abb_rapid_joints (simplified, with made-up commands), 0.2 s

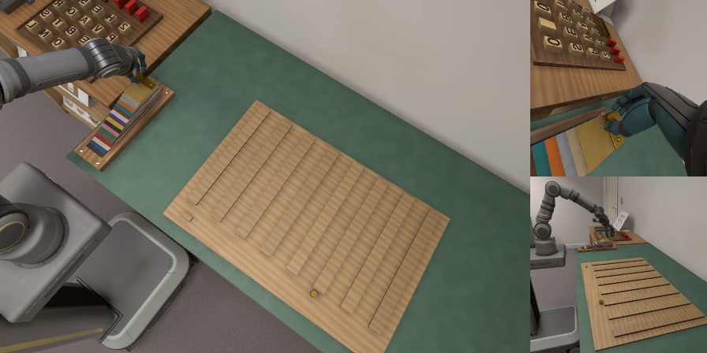R joints -5 15 -3 108 36 29 -56, 523 76 945, -1 -2 -100, 86 50 -2, 23, tips 13 22 105, 18 57 106, 3 57 105. Torso joints 511. Base. Camera 246 -505 1702, 30 17 -94, 58 -81 4
MoveAbsJ [-4.7,15.1,-2.7,107.9,35.5,28.5,-55.7], v10, fine, tool0;
g_MoveTo 22.5;
Set_thumb [12.6,21.9,104.9];
Set_index [18.1,56.8,105.6];
Set_middle [2.9,57.4,105.3];
Set_torso [510.8];
Set_base [0.0,0.0,0.0];

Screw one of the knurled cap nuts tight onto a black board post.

MoveAbsJ [6.5,23.9,4.3,95.6,41.5,50.4,-87.8], v300, fine, tool0;
g_MoveTo 22.4;
Set_thumb [12.6,22.1,104.9];
Set_index [18.1,56.9,105.6];
Set_middle [3.0,57.8,105.2];
Set_base [0.0,0.2,0.0];
